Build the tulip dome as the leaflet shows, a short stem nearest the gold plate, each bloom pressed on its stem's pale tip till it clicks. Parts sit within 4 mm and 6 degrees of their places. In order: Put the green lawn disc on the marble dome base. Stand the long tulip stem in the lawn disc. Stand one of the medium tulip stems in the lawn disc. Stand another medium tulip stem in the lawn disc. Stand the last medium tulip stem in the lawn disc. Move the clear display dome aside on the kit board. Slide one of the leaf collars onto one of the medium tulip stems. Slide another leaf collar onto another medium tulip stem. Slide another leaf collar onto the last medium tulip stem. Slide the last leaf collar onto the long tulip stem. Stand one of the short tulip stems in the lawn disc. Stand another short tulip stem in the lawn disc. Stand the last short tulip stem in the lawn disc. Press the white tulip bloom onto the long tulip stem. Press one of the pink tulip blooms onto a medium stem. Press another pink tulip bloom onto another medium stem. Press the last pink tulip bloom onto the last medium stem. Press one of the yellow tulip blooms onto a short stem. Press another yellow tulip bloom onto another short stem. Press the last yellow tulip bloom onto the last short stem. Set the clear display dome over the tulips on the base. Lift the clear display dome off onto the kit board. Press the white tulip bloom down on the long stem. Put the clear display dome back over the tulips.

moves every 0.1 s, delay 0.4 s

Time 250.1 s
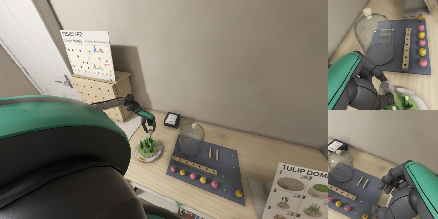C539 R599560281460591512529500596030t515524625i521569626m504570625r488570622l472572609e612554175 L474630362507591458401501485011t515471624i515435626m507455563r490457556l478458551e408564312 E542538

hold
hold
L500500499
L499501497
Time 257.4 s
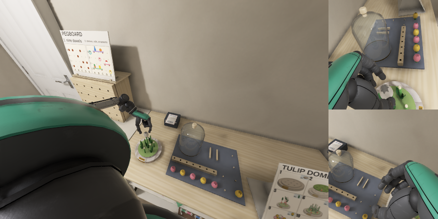C539 R599560281460591512529500596030t515524625i521569626m504570625r488570622l472572609e612554175 L471629353506591459401500486022t515479625i515427626m506456574r490459566l478461560e402562305 E542538

L539528471504500500500
L542533479505500500500
L542536485505500501500
L540538489504499501500
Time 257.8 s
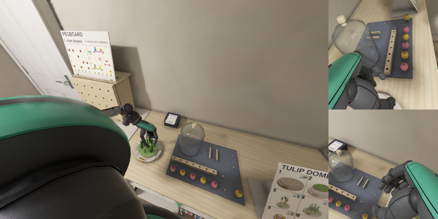C539 R599560281460591512529500596030t515524625i521569626m504570625r488570622l472572609e612554175 L482633336504594465401499486022t515479625i515427626m506456574r490459566l478461560e398564298 E542538

L540538491504499500500
L536534491504500500500
L528526493
L517516496502500500500
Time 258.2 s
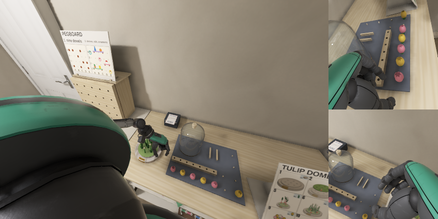C539 R599560281460591512529500596030t515524625i521569626m504570625r488570622l472572609e611554175 L499647329503595470401499486022t515479625i515427626m506456574r490459566l478461560e405568306 E542538

L508507499
hold
hold
hold
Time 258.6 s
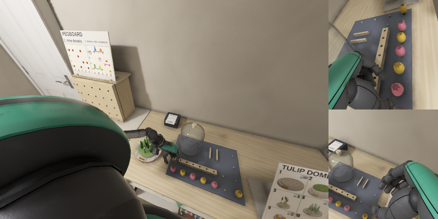C539 R599560281460591512529500596030t515524625i521569626m504570625r488570622l472572609e611554175 L510658326503596473401499486022t515479625i515427626m506456574r490459566l478461560e414581305 E542538

L500507498501500500500
L500514496
L500520494
L501521495500500499500
L501520495
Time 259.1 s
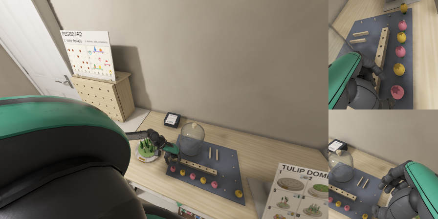C539 R599560281460591512529500596030t515524625i521569626m504570625r488570622l472572609e612554175 L511658326503596474401499486022t515479625i515427626m506456574r490459566l478461560e414582305 E542538

L500515496
L500508497
hold
L500500500
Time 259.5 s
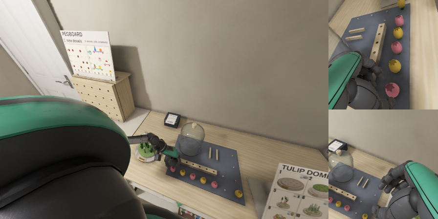C539 R599560281460591512529500596030t515524625i521569626m504570625r488570622l472572609e611554175 L511666324504597474401500486022t515479625i515427626m506456574r490459566l478461560e417586302 E542538

Lt500495500i500503500
Lt500493500i500506500
hold
Lt500494500i500506500
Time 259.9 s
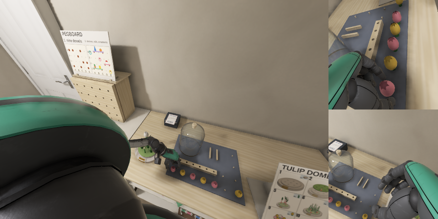C539 R599560281460591512529500596030t515524625i521569626m504570625r488570622l472572609e611554175 L511669323504597474401500486022t515479625i515427626m506456574r490459566l478461560e417587302 E542538

Lt500494500i500506500
Lt500497500i500504500
Lt500496498i500505498m500500499
Lt501491497i501509497m500500497r500500498l501500498
Lt501487496i502512496r500500497
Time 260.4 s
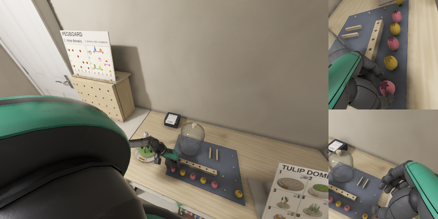C539 R599560281460591512529500596030t515524625i521569626m504570625r488570622l472572609e611554175 L511669323504597475401500486012t515472625i515433626m506456574r490459566l478461560e417587302 E542538

Lm500500497l501499497
Lm500500497r500500497l501500497
Li501511497m500500497r500500497
Lm500500497l500500498
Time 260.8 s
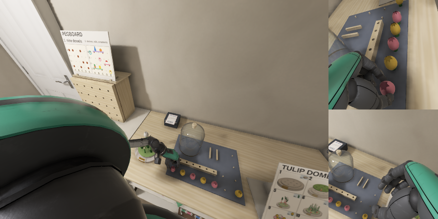C539 R599560281460591512529500596030t515524625i521569626m504570625r488570622l472572609e611554175 L511669323504597475401500486011t515471624i515435625m506456573r490459565l479461559e417587302 E542538

Lm500500497r500500497l500500498
L500495500
L500486500m500500497r500499497l500499498
L499477506501499500500
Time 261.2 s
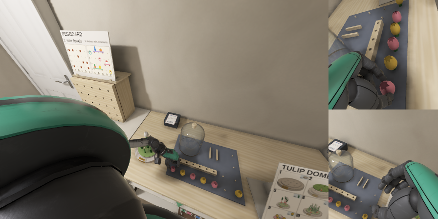C539 R599560281460591512529500596030t515524625i521569626m504570625r488570622l472572609e611554175 L511669323504597475401500486010t515471624i516435625m506456569r490459561l479461556e417587302 E542538

L497472518500498500500m500500497l500499498
L495469531500497500500r499499498
L493466541500497500500
L491465546500496500500m500499499r499499499l500499499
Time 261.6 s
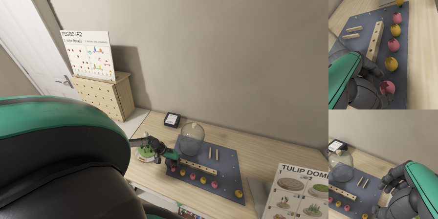C539 R599560281460591512529500596030t515524625i521569626m504570625r488570622l472572609e611554175 L511666323504597475401500486010t515471624i515435625m506456566r491459558l479460553e415585303 E542538

L489465549500496500500
L485467548500496500500
L479470547500496500500
L470478543500495500500
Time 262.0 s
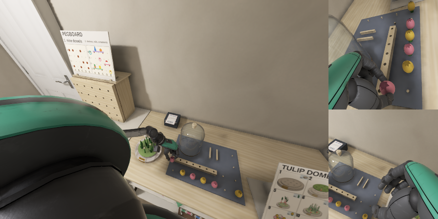C539 R599560281460591512529500596030t515524625i521569626m504570625r488570622l472572609e611554175 L509653336505597475402500482010t515471624i515435625m506456563r490458556l479459552e414578308 E542538

L460486538500495500500
L452494532500496500500
L449497529500496500500
L454499524500497500500
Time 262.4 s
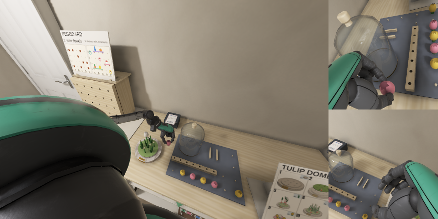C539 R599560281460591512529500596030t515524625i521569626m504570625r488570622l472572609e611554175 L502641355506597476403500476011t515471624i515435625m506455563r490458556l478458551e412572312 E542538

L465500518500498500500
L479500511500499501500
L491500505500499501500
hold
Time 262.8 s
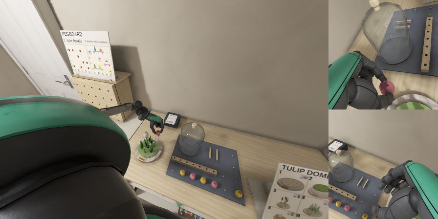C539 R599560281460591512529500596030t515524625i521569626m504570625r488570622l472572609e612554175 L483638368508597476405501470011t515471624i515435625m506455563r490458556l478458551e408568310 E542538

hold
hold
hold
hold
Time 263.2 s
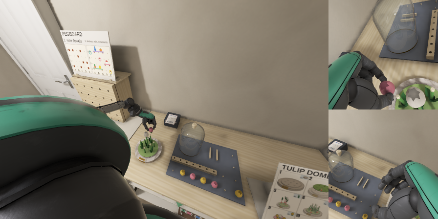C539 R599560281460591512529500596030t515524625i521569626m504570625r488570622l472572609e612554175 L476638372509597476405501468011t515471624i515435625m506455563r490458556l478458551e408568310 E542538

L499500498
L498501497
L497502495
L498502495
L498502495
L498502496
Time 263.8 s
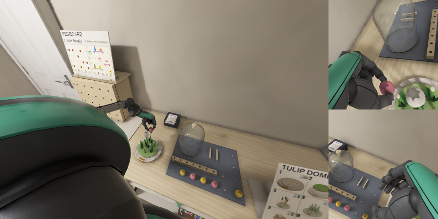C539 R599560281460591512529500596030t515524625i521569626m504570625r488570622l472572609e611554175 L475639371508597476405500468011t515471624i515435625m506455563r490458556l478458551e407568309 E542538

L498503497
L499504498
L499505499
L500505500
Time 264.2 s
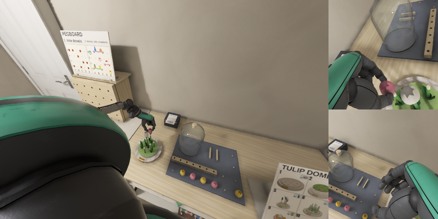C539 R599560281460591512529500596030t515524625i521569626m504570625r488570622l472572609e612554175 L475639369508597476405500468011t515471624i515435625m506455563r490458556l478458551e406568308 E542538

L500505500
L500504500
hold
L500500500
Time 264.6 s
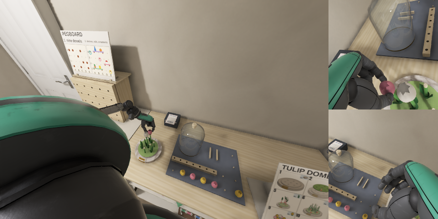C539 R599560281460591512529500596030t515524625i521569626m504570625r488570622l472572609e611554175 L474641369508597476405500469011t515471624i515435625m506455563r490458556l478458551e406569308 E542538

hold
Lt500488497r500499500
hold
L500502500t501480494i503519494m500500501
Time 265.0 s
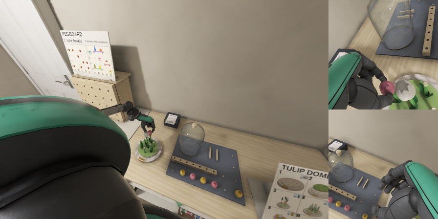C539 R599560281460591512529500596030t515524625i521569626m504570625r488570622l472572609e612554175 L474643369508597476405500468011t515471624i515435625m506455563r490458556l478458551e407569308 E542538

L499505499t502470488i505528488l500500501
L498508499t502469487i505530487
L497512499t503469487i506531487l501500500
L497515499m500500499l500500499
L496518498
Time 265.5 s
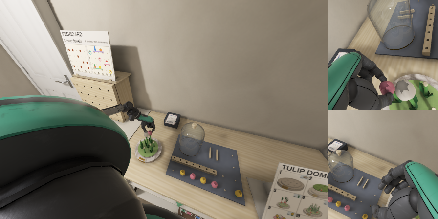C539 R599560281460591512529500596030t515524625i521569626m504570625r488570622l472572609e611554175 L474643369509597476405501468010t515470624i515435625m506455563r490457556l478458551e407570308 E542538

L496519498t503469487
hold
hold
hold
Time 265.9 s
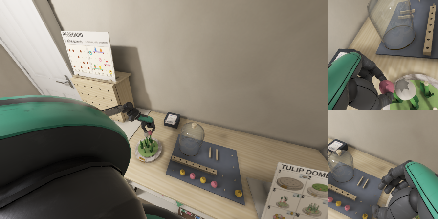C538 R599560281460591512529500596030t515524625i521569626m504570625r488570622l472572609e611554176 L474644370509597477405502468009t516469624i515435625m506455563r490457556l478458551e408571309 E542538

L497509497t500473489i505528489
L499502498t499478492i504523492
L500501499t498481494i503520494
Lt498484495i502517495
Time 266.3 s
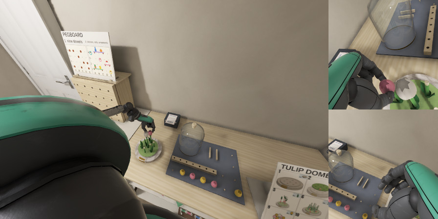C538 R599560281460591512529500596030t515524625i521569626m504570625r488570622l472572609e611554176 L474644370510597477405502468009t519469624i515435625m506455563r490457556l478458551e408571309 E542538

Lt499486496i502515496
Lt499487496i502514496
Lt499488497i502513497
Lt500493499i501507499
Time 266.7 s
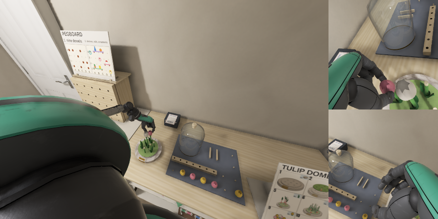C539 R599560281460591512529500596030t515524625i521569626m504570625r488570622l472572609e612554175 L474643369509597476405501468009t518470624i515435625m506455563r490457556l478458551e407570307 E542538

L499502500t500499500i501500500
Lt500501500i500499500
Li500498500
Lt500502500i500498500
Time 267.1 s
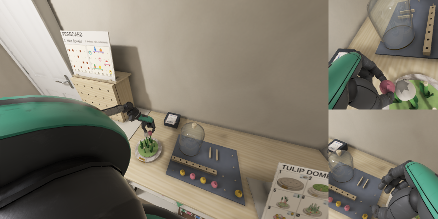C539 R599560281460591512529500596030t515524625i521569626m504570625r488570622l472572609e611554175 L474643369509597476405501468010t517470624i515435625m506455562r490457556l478458551e407570308 E542538

Lt500502500i500498500
Lt499506500i500495500m500501504r500502503l501501503
Lt498505500i500496500m500501506r500501503
Li500498500r500502507l501502506
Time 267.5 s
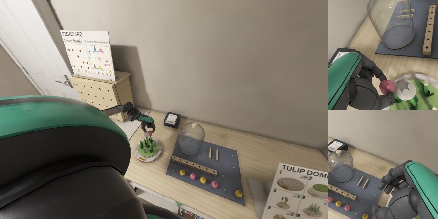C539 R599560281460591512529500596030t515524625i521569626m504570625r488570622l472572609e612554175 L474644369508597476405501469014t518472625i515432626m506455562r490457556l478458551e407570307 E542538

L499499501m500500506l500501504
L495495506m500500506r500500504l500500503
L491490512t499502500i500499500r500500502l500500502
L491482513499499500500r500500502
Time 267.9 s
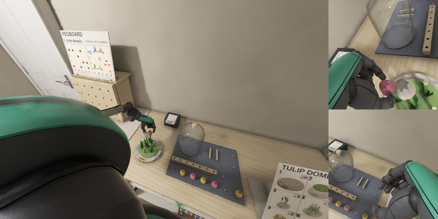C539 R599560281460591512529500596030t515524625i521569626m504570625r488570622l472572609e612554175 L474644369508597476405500468020t516477625i515428626m506456568r490458560l478460554e407570307 E542538

L494475509497498499500e497487506
L499471502496498499500m500500501l501500501
L507470495495497498500r500501501l501500501
L520475484494496498500
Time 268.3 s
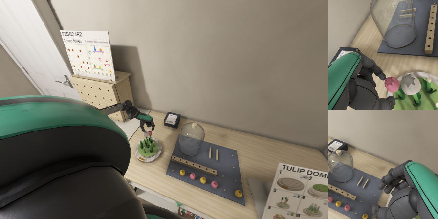C539 R599560281460591512529500596030t515524625i521569626m504570625r488570622l472572609e612554175 L471640372509597476405500468022t515479625i515427626m506456573r490459564l478460558e408569309 E542538

L531481474493495497500
L539489466493495497500e494497494
L542494463493494497500e496497496
L543499462493495497500e499498500
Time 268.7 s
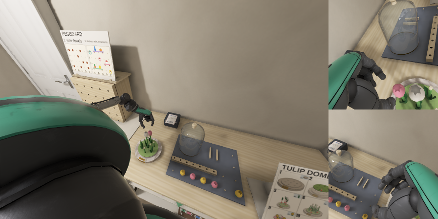C539 R599560281460591512529500596030t515524625i521569626m504570625r488570622l472572609e612554175 L474629371512595470407500464023t515479625i515427626m506457574r490460566l479461559e405564309 E542538

L543500462493495496500e501500501
L542503463493495496500
L542505463493494496500
L542510464493494496500
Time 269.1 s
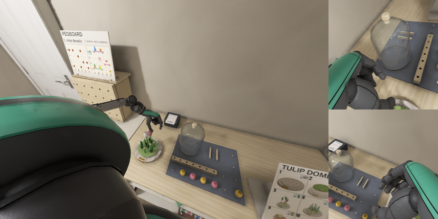C539 R599560281460591512529500596030t515524625i521569626m504570625r488570622l472572609e611554175 L490626356518591462410500457023t515479625i515427626m506457574r490460566l479461559e403563307 E542538

L540516465493494496500
L536526468494494496500
L532535471494495496500
L528543475494495495500
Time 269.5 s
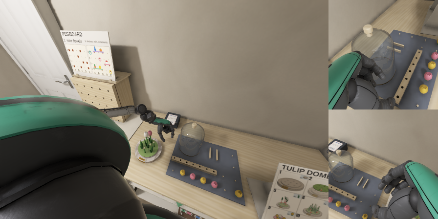C539 R599560281460591512529500596030t515524625i521569626m504570625r488570622l472572609e612554175 L508628341525586455413499451023t515479625i515427626m506457574r490460566l479461559e406564309 E542538

L526547477494495496500
L524548478494494496500
L522546479495495496500
L517537483497496497500
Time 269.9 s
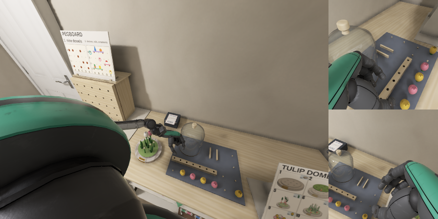C539 R599560281460591512529500596030t515524625i521569626m504570625r488570622l472572609e611554175 L521640329533580450417500445023t515479625i515427626m506457574r490460566l479461559e412578307 E542538

L512526488498497498500
L506513494
hold
hold
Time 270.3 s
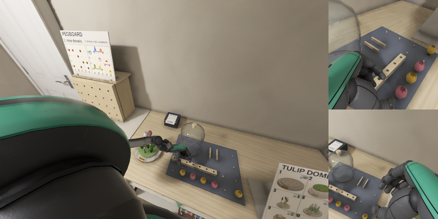C539 R599560281460591512529500596030t515524625i521569626m504570625r488570622l472572609e611554175 L531658321540574446420499440023t515479625i515427626m506457574r490460566l479461559e421592299 E542538

hold
L503505497
L507511493
L511515489
L512516488
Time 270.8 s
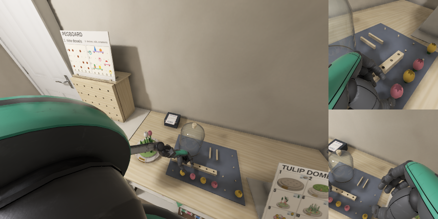C539 R599560281460591512529500596030t515524625i521569626m504570625r488570622l472572609e612554175 L533661319542573446421500438023t515479625i515427626m506457574r490460566l479461559e423594297 E542538

L510514489
L506512491
L503506496
hold
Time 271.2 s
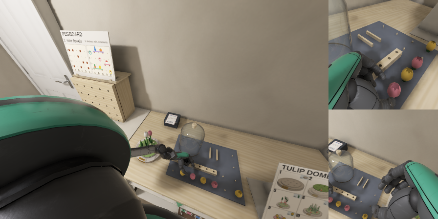C539 R599560281460591512529500596030t515524625i521569626m504570625r488570622l472572609e611554175 L536665317542573446421500438023t515479625i515427626m506457574r490460566l479461559e427597295 E542538

hold
Lt500496500i500504500
Lt500494500i500506500
Li500506500
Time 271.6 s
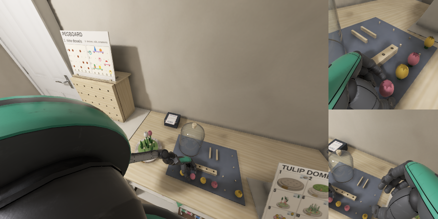C539 R599560281460591512529500596030t515524625i521569626m504570625r488570622l472572609e611554175 L538669314542573446421500438023t515479625i515427626m506457574r490460566l479461559e429599294 E542538

Lt500495500i500506500
Lt500495500i500506500
Lt500495500i500507500
Lt500499499i500504499
Lt500495498i501507497m500500499r500500499
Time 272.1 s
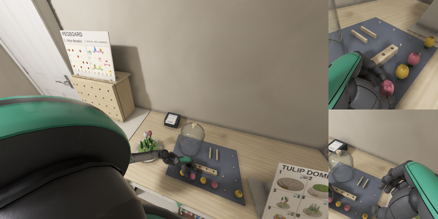C539 R599560281460591512529500596030t515524625i521569626m504570625r488570622l472572609e611554175 L538669314542573446421500438015t515474625i515432626m506457574r490460566l479461559e429599294 E542538

Lt501490497i502511496m500500497r500500497l500500498
L500500499t501487497i502512497
Li501511497m500500497r500500497l501500497
Lm500500497r500500497
